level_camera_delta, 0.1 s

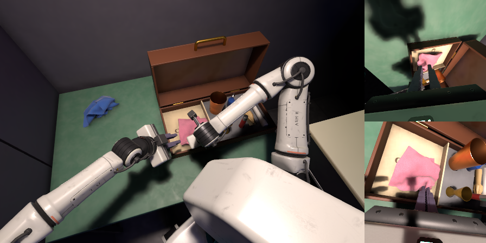R 95 728 368, 10 90 41, 91 -25 33, 2. L -31 645 319, 46 73 50, -46 -29 84, 18. Base. Camera 1584, 0 85 53, 100 1 0

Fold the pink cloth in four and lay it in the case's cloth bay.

R500500500500500500523 L500500500500500500500 B500500500
